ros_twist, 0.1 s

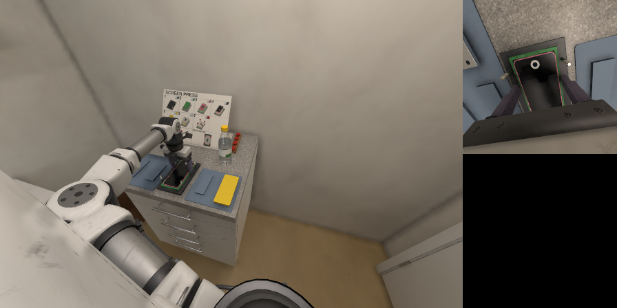R 598 489 38, 1 0 -100, 19 -98 0, 83. Base. Camera 245 39 554, 68 36 -64, 46 -89 0

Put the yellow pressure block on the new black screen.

twist: {linear: {x: 0.003, y: -0.009, z: 0.058}, angular: {x: 0.04, y: -0.08, z: 0.00}}
gripper: {position: 0.083}
cmd_vel: {linear: {x: 0.000, y: 0.000}, angular: {z: 0.00}}
